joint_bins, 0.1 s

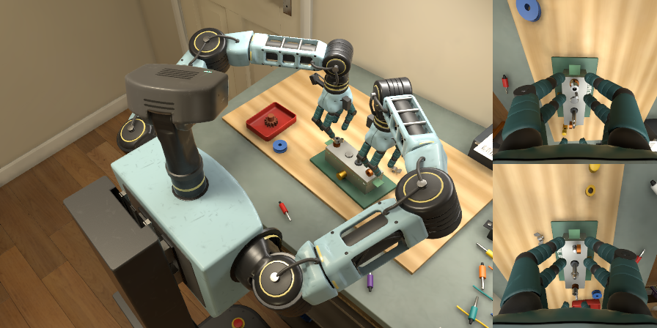R joints 112 23 -108 83 -69 84 60, 516 -87 135, 0 0 -100, -100 9 0, 27, tips 19 -21 131, 19 21 131, -19 21 131, -19 -21 131. L joints 107 21 -103 77 -73 87 50, 531 81 135, 0 0 -100, 100 -8 0, 27, tips 19 21 131, 19 -22 131, -19 -22 131, -19 22 131. Torso joints 660. Base. Camera -168 -531 1033, 37 56 -75, 77 -63 -9

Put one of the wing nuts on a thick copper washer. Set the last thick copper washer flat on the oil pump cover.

129 129 127 134 124 125 128 64 128 127 128 128 129 128 128 129 128 128 127 128 128 128 128 128 128 128 128 61 128 128 128 128 128 128 128 128 128 128 128 128 128 128 128 128
